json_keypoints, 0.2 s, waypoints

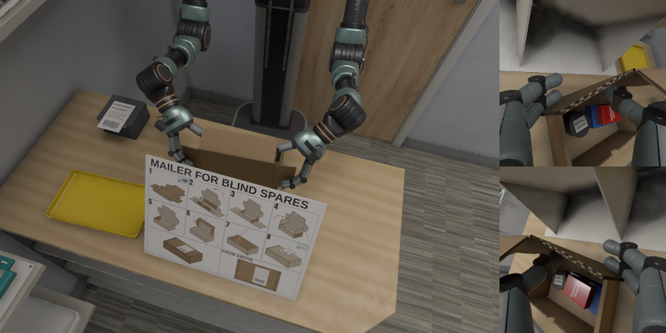R 678 -106 143, 56 59 -58, 26 -79 -56, 49, tips 0 -33 145, 12 32 146, -12 34 147. L 679 116 142, 54 -60 -59, -27 -79 55, 48, tips 0 32 145, 12 -32 146, -12 -34 147. Base. Camera 1144 133 905, -52 -10 -84, -22 98 1
{"right": {"points": [611.0, -177.2, 213.1, 668.8, -78.8, 162.3, 686.5, -133.4, 123.8], "thumb": [0.0, -33.3, 145.4], "index": [11.5, 31.8, 146.3], "middle": [-11.5, 33.9, 147.0]}, "left": {"points": [613.8, 187.3, 213.4, 669.6, 88.7, 161.2, 687.9, 142.5, 123.5], "thumb": [0.0, 32.4, 145.0], "index": [11.5, -31.8, 146.5], "middle": [-11.5, -34.0, 147.0]}, "base": [0.0, 0.0, 0.000]}

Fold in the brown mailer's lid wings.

{"right": {"points": [606.1, -173.4, 208.1, 669.8, -78.0, 160.2, 677.6, -126.5, 117.8], "thumb": [0.0, -30.3, 145.4], "index": [11.5, 29.8, 146.3], "middle": [-11.5, 30.9, 146.0]}, "left": {"points": [608.5, 183.8, 206.2, 670.8, 87.3, 158.6, 679.6, 135.5, 116.3], "thumb": [0.0, 30.4, 145.0], "index": [11.5, -29.8, 146.5], "middle": [-11.5, -31.0, 146.0]}, "base": [0.1, 0.1, -0.001]}
